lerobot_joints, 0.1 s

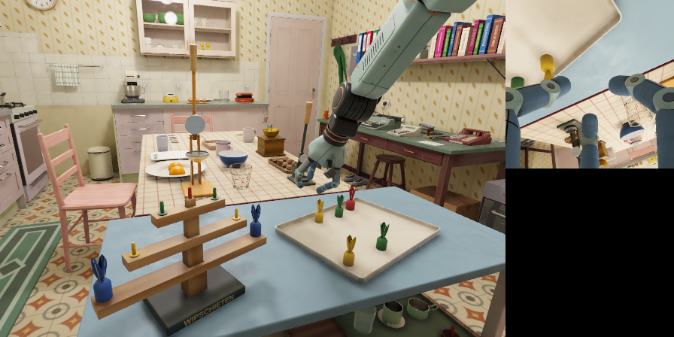R joints 1 32 95 20 18 -56, 627 19 914, 46 10 -88, 69 59 43, 43, tips 0 -29 146, 26 15 146, -25 15 147. Torso joints 252. Base. Camera -51 395 1177, 92 -28 -29, -29 -96 2
{"j1.pos": 0.8, "j2.pos": 31.8, "j3.pos": 94.5, "j4.pos": 20.4, "j5.pos": 18.3, "j6.pos": -56.4, "grip.pos": 30, "thumb_x.pos": 0.0, "thumb_y.pos": -29.4, "thumb_z.pos": 146.3, "index_x.pos": 25.6, "index_y.pos": 14.7, "index_z.pos": 146.4, "middle_x.pos": -25.4, "middle_y.pos": 14.7, "middle_z.pos": 146.8, "t1.pos": 252.2, "forward.pos": 0.0, "left.pos": 0.0, "turn_left.pos": 0.0}

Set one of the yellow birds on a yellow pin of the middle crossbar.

{"j1.pos": 4.4, "j2.pos": 37.6, "j3.pos": 85.9, "j4.pos": 19.0, "j5.pos": 24.6, "j6.pos": -44.3, "grip.pos": 30, "thumb_x.pos": 0.0, "thumb_y.pos": -29.5, "thumb_z.pos": 146.2, "index_x.pos": 25.3, "index_y.pos": 15.3, "index_z.pos": 146.3, "middle_x.pos": -25.3, "middle_y.pos": 14.6, "middle_z.pos": 146.6, "t1.pos": 252.2, "forward.pos": 0.0, "left.pos": 0.0, "turn_left.pos": 0.0}
